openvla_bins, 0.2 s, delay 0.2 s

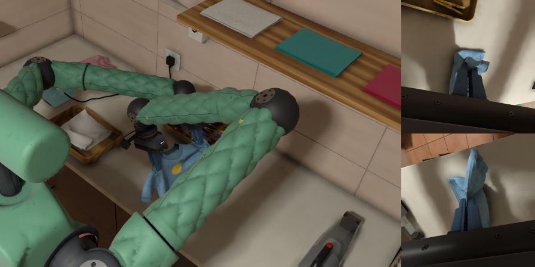R -144 110 1564, 19 85 49, -75 -19 63, 2. L -7 27 1729, 26 80 54, 75 19 -64, 4. Base. Camera 1340, 8 -73 -68

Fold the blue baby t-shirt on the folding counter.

115 132 145 124 132 124 1 116 131 143 121 131 127 13 128 128 128
